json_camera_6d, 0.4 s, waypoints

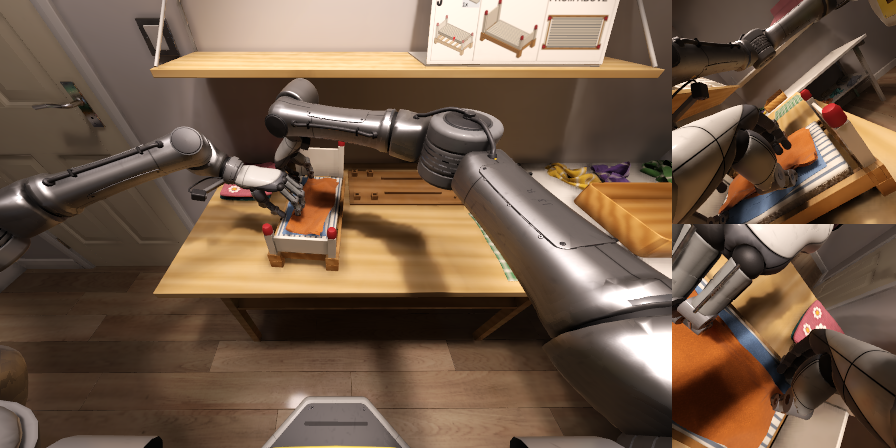R -101 -143 691, 40 44 81, -92 23 32, 32, tips 15 27 134, 24 74 135, 7 75 135, -12 76 131. L -121 -32 581, 39 63 67, -92 23 32, 32, tips 15 -27 134, 25 -74 135, 6 -75 136, -11 -76 131. Base. Head 0 45. Camera 1277, 0 -70 -71
{"right": {"position": [-0.101, -0.143, 0.691], "rotation": [0.046, 0.867, -0.495, -0.917, 0.233, 0.323], "gripper": 0.032, "thumb": [0.015, 0.027, 0.134], "index": [0.024, 0.074, 0.135], "middle": [0.007, 0.075, 0.135], "ring": [-0.012, 0.076, 0.131]}, "left": {"position": [-0.121, -0.032, 0.581], "rotation": [-0.052, 0.740, -0.671, -0.917, 0.230, 0.325], "gripper": 0.032, "thumb": [0.015, -0.027, 0.134], "index": [0.025, -0.074, 0.135], "middle": [0.006, -0.075, 0.136], "ring": [-0.011, -0.076, 0.131]}, "base": [0.000, 0.000, 0.000], "head": [0.001, 0.786]}

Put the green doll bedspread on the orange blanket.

{"right": {"position": [-0.133, -0.145, 0.693], "rotation": [0.000, 0.868, -0.497, -0.966, 0.128, 0.224], "gripper": 0.037, "thumb": [0.015, 0.024, 0.134], "index": [0.024, 0.078, 0.136], "middle": [0.007, 0.077, 0.135], "ring": [-0.012, 0.078, 0.131]}, "left": {"position": [-0.150, -0.034, 0.582], "rotation": [-0.060, 0.741, -0.668, -0.967, 0.122, 0.223], "gripper": 0.036, "thumb": [0.014, -0.023, 0.134], "index": [0.025, -0.078, 0.135], "middle": [0.006, -0.077, 0.136], "ring": [-0.011, -0.079, 0.131]}, "base": [0.000, 0.000, 0.000], "head": [0.002, 0.786]}
